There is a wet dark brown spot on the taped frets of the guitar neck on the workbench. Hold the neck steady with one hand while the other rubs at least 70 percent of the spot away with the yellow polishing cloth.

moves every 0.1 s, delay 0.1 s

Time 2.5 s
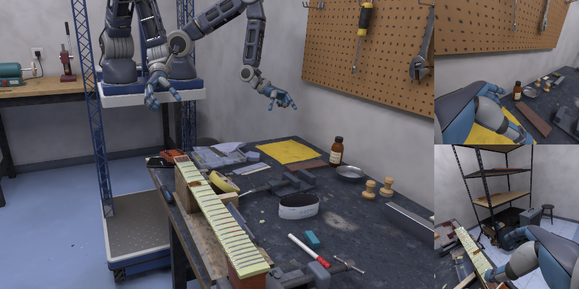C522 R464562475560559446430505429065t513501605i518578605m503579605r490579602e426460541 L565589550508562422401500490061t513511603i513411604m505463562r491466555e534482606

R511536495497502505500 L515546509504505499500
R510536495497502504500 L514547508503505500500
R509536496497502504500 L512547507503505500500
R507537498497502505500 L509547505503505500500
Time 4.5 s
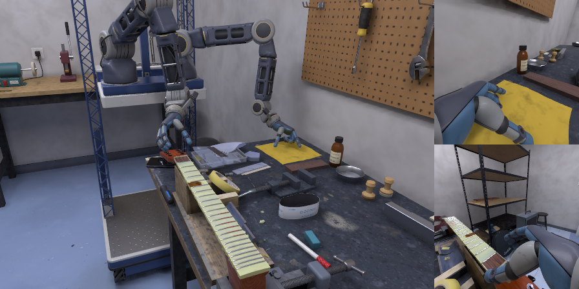C522 R471592471548561437426490433065t513501605i518578605m503579605r490579602e448490526 L574628555497570428400501505061t513511603i513411604m505463562r491466555e547518608

L499505501
L499505500
L500504500
L500504501
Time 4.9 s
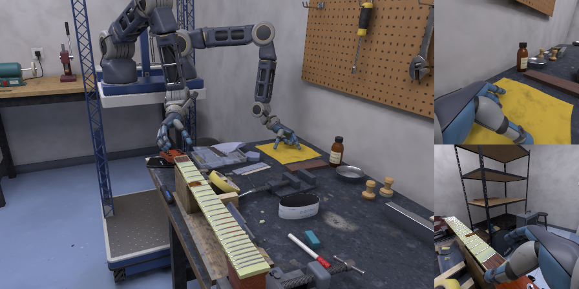C522 R471592471548561437426490433065t513501605i518578605m503579605r490579602e448490526 L574630555497570428400501505061t513511603i513411604m505463562r491466555e548521608

L500505501
L499505501
L499505500
L499505501
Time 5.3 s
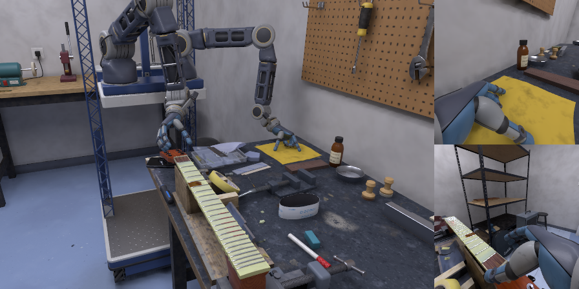C522 R471592471548561437426490433065t513501605i518578605m503579605r490579602e448490526 L574632555497569428400501505061t514511603i513411604m505463562r491466555e548523607

L499499501i499500500
L499498500t496499500i498500500
Lt496499500i498500500
Lt496499500i498500500
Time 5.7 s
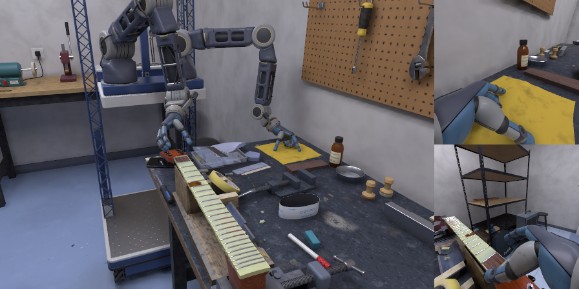C522 R471592471548561437426490433065t513501605i518578605m503579605r490579602e448490526 L574632555497569428400501505062t514511603i514411604m505463562r491466555e548523608

Lt496498500
hold
L499500501
Li499501500
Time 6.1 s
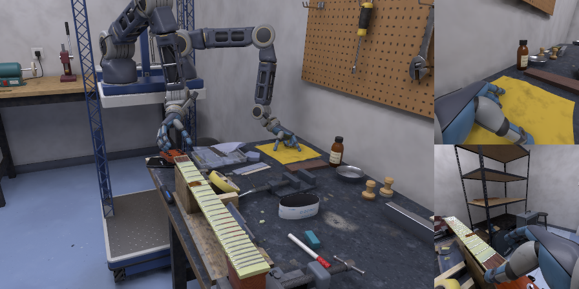C522 R471592471548561437426490433065t513501605i518578605m503579605r490579602e448490526 L574632555497569428400501505062t513511603i513411604m505463562r491466555e548523607

L499501501t497494502i499503501
Lt499488502i500505502
L499502501t499489502i500510502
Li500504501
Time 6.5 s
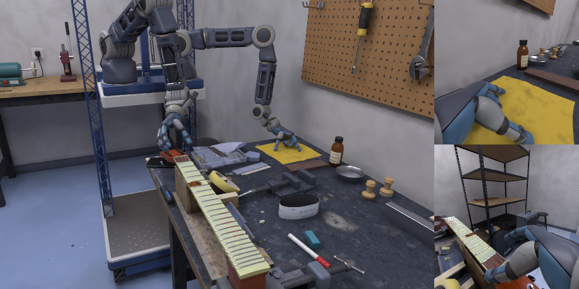C522 R471592471548561437426490433065t513501605i518578605m503579605r490579602e448490526 L574632555497569428400501505058t515508604i513412604m505463562r491466555e548523608

Li499506501
Lt497494500i499507500
hold
Lt496493500i498507500
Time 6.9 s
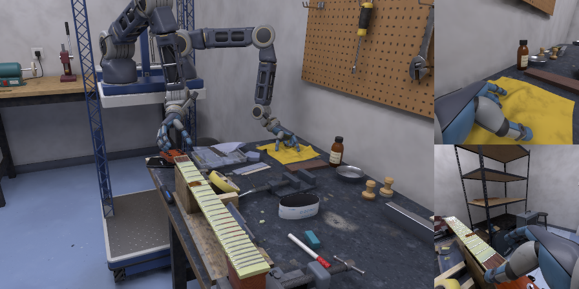C522 R471592471548561437426490433065t513501605i518578605m503579605r490579602e448490526 L574632555497569428400501505050t516503604i514418605m505463562r491466555e548523608

Lt496492500i498508500
Li498509501
Lt496492501
Lt496492501i498509501
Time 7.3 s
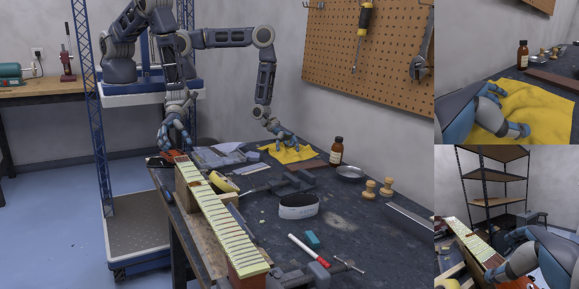C522 R471592471548561437426490433065t513501605i518578605m503579605r490579602e448490526 L574632555498569428400501505045t516499604i514421605m505463562r491466555e548523608

Li498507500
Lt496495500
Lt496497500i499506500
Li499507501
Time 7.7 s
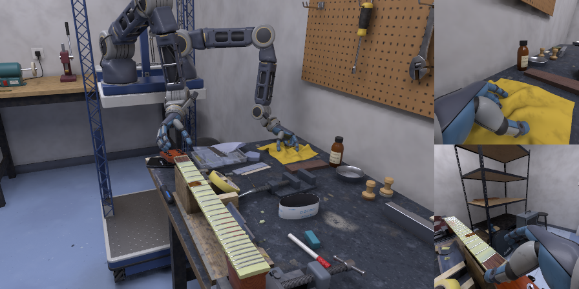C522 R471592471548561437426490433065t513501605i518578605m503579605r490579602e448490526 L574632555498569428400501505041t517496605i514423605m505463562r491466555e548523608

Lt496496500
Lt496501500
L498502500i499505500
hold
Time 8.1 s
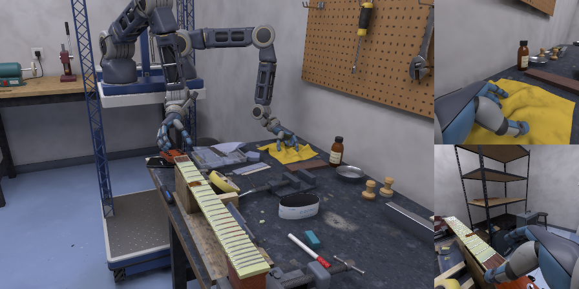C522 R471592471548561437426490433065t513501605i518578605m503579605r490579602e448490526 L574632555498569428400502504040t516496605i514424606m505463562r491466555e548523608

hold
Li499505500
hold
hold
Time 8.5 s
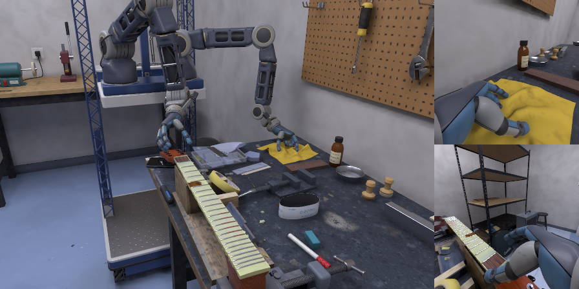C522 R471592471548561437426490433065t513501605i518578605m503579605r490579602e448490526 L574632555498569428400501504040t516496605i514425605m505463562r491466555e548523608

Li498506500
hold
L497502501i499506500
Lt497496500i499507500
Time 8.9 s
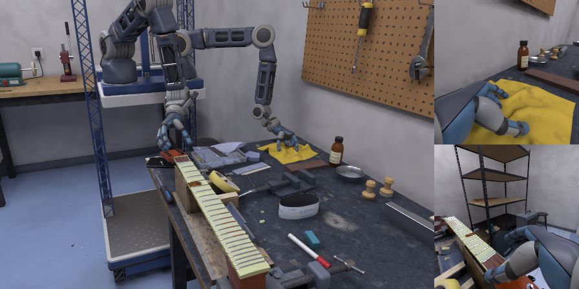C522 R471592471548561437426490433065t513501605i518578605m503579605r490579602e448490526 L574632555498569428400501504040t516497605i514426605m505463562r491466555e548523608

Lt497486499i500515499m500500498r500500498
Lt498477498i501524497m500500497
Lt498476497i501525496r500500497
Lt498478495i501522495m500500497
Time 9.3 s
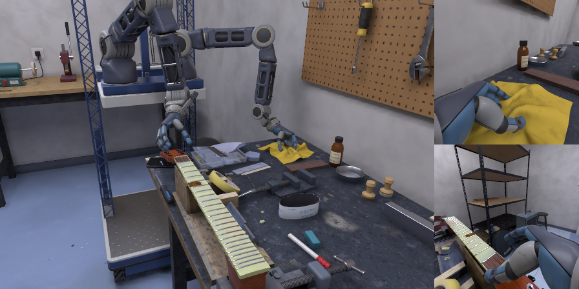C522 R471592471548561437426490433065t513501605i518578605m503579605r490579602e448490526 L574632555498569428400501505019t517483604i514441604m505463560r491466554e548523608

Lt498482495i501516496m500500497r500500498
Lt498486496i501511497r500500498
Lt498490497i501509497m500500497r500500498
Lt498488496i501510496r500500498
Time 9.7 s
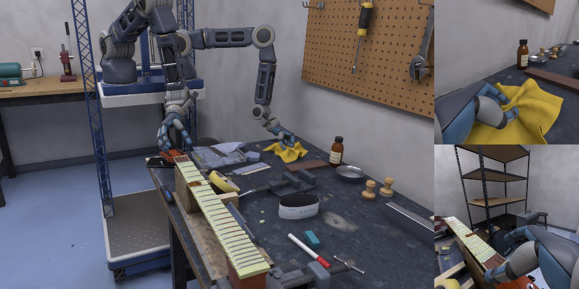C522 R471592471548561437426490433065t513501605i518578605m503579605r490579602e448490526 L574633555497569428400501505000t516469602i515456602m505463557r491466551e548523608

Lt499487496i502511496m500500498r500499498
Lt499487495i502512495m500500498r500499498
Lt499486495i502513495m500500498r500499498
R500502499 L499491500t499485494i502514494m500499498
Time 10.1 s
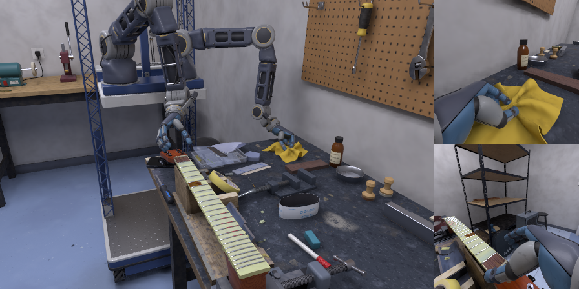C522 R471592471548561437426490433065t513501605i518578605m503579605r490579602e448490526 L574632555497569428400501505000t516468602i515456602m505463554r491465549e548523608

R501505498 L499479500r500499499
R502509496 L500464500500504500500t499487496i502512496r500499499
R502514495 L500452501499509499500t498494499i501505499
R502516496 L500447501499513499500r500499499
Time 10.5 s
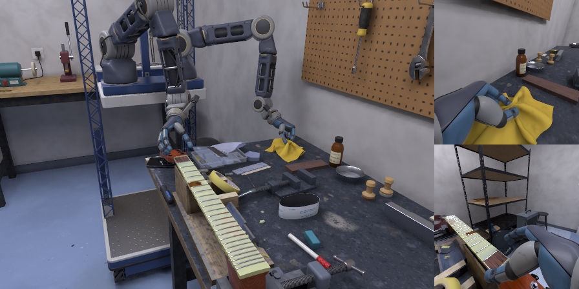C522 R472596470548561437426490433065t513501605i518578605m503579605r490579602e449493525 L574621555494570428400501509000t516469603i516456604m505462553r491464547e547515609

R501516498i500498500m500498500r500498500 L500446500499515499500t498491497i499508497
R500514499t500503500i500495500m500495500r500496500 L499446497499516499500t499489496i501510496
R499511500r500496500 L497447494499516499500t500487495i502512495
R499506501i500495500m500495500r500495500 L493450488499515499500t500484494i503514494
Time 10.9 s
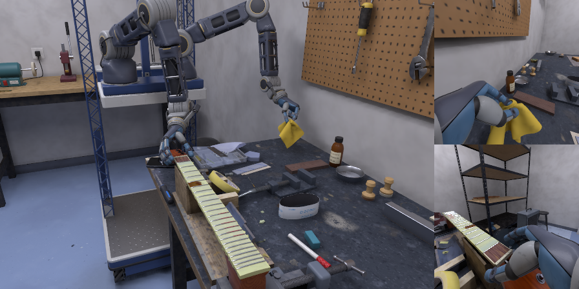C522 R473603469548561437426490433061t513502605i518575605m503576605r490576602e451500523 L573598554480569430405503531000t515469604i514456604m505462553r491463546e541495616

Rt500503500i500495500m500495500r500495500 L489453480499515499500t500482492i502516492
Rt500503500i500495500m500495500r500495500 L484460471499516500500t500484494i503514494
Ri500495500m500495500r500495500 L479469464499516500500t500481492i503517492
Rt500503500i500495500m500495500r500495500 L476479459499516499500
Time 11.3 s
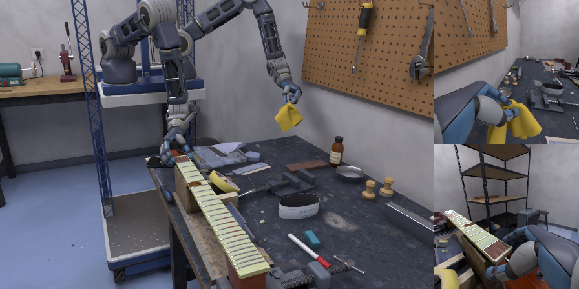C522 R473604469548561437426490433052t513505605i518570605m503570605r490570602e451501523 L567579543465568436415504552000t515469604i514456604m505462553r491463546e534481616

Rt500503500i500501500m500495500r500495500 L475486456498516499500t499487495i502511495
Rt500503500i500501500m500495500r500495500 L474492454498516499500t499491497i501507497
Rt500503500m500495500r500495500 L474496454499515499500
Rt500503500m500499500r500495500 L473497454499515499500
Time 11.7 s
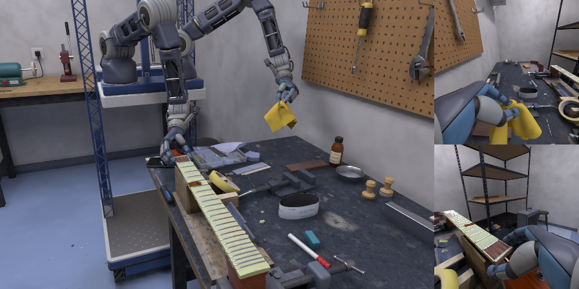C522 R473604469548561437426490433047t513508605i518570605m503565606r490564602e451501523 L556574524451568445430506571000t515469604i514456604m505462553r491463546e532480606

Rt500499500r500497500 L473497455499515499500
Rt500504500i500497500m500498499r500499500 L474497454499515499500
Rt500508499i500495500m500496499 L474497454499515499500
Rt500510499i500494500 L473497454499515499500
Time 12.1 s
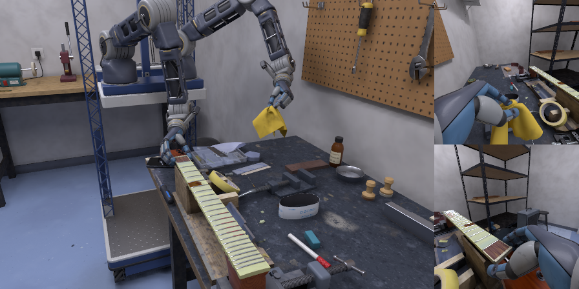C522 R473604469548561437426490433045t513509605i518569605m503565606r490561602e451501523 L545574503441568457448508585000t515469604i514456604m505462553r491463546e532483592

Rt500510499i500493500m500494499r500499500 L473497454499515499500
Ri500493499m500493499r500498500 L473496454499516499500
Rt499509499 L473496454499515499500
L473497455499511499500
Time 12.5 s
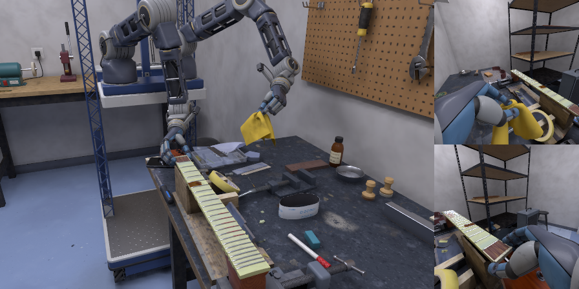C522 R473604469548561437426489433042t514511605i518567605m503564606r490560602e451501523 L533573483433569472470510595000t515469604i514456604m505462553r491463546e528489575

Rt499510499 L473497455499506499500e487517468
Ri499496500r500498499 L473497455e486515471
R500500501t499507499i499498500m501495499 L472497455e483515470
L472498456e480516470
